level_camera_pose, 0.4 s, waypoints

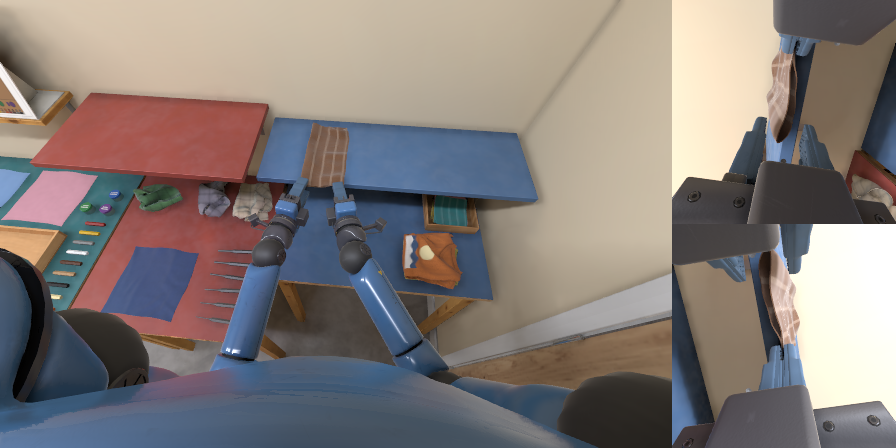R 6 618 488, -17 10 98, -2 -99 10, 3. L -91 620 489, 28 10 95, -3 99 -10, 38. Base. Camera 1754, 0 86 52, 100 0 0
R502655372483510598498401510003 L477655372528510595497599490038 B500500500

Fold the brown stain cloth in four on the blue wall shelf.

R502654372483510598498401510000 L478655374527510596497599490038
